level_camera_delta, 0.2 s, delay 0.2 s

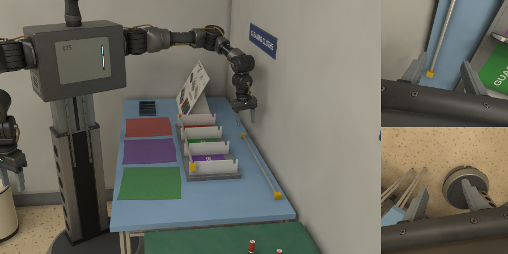R -576 688 1048, 0 100 0, -91 -1 42, 60. L 270 713 1640, 15 99 3, -97 15 -21, 60. Base. Camera 1662, 0 41 91, 100 -1 0

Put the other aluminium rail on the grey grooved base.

R500500500 L508500501502512499500 B500500500
